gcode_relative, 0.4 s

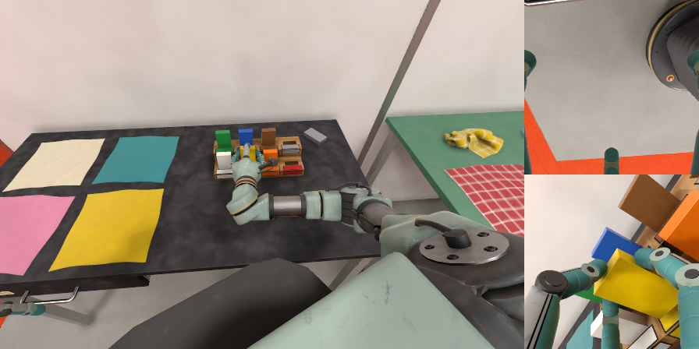R 605 -260 934, 88 -46 -10, -9 3 -100, 39, tips 0 -14 149, 30 16 149, -31 16 149. L 378 380 951, 0 0 -100, 0 -100 0, 142, tips 0 82 147, 71 -41 147, -71 -41 147. Base. Head -28 49. Camera 94 -36 1449, 58 -32 -75, -48 -88 0

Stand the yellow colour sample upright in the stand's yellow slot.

T1 G91 G1 X8.1 Y-0.3 Z-3.1 A-1.2 B0.0 C1.2 S24.4
